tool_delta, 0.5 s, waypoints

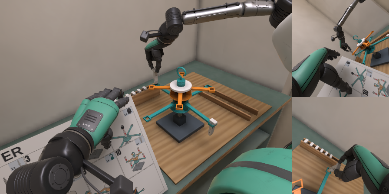R 3 346 694, 0 100 1, -56 -1 83, 10, tips 15 28 124, 15 61 125, 6 45 63, -10 42 56, -22 42 51. L -100 298 334, 1 74 67, -38 62 -69, 96, tips 15 12 123, 21 -106 124, 4 -106 125, -13 -107 122, -28 -104 102. Base. Camera 565, -5 57 82, 100 9 0

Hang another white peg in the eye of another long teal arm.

R502499538497501498490t501512497i501489497m500500500r500500500l501499500 L500500500 B500500500
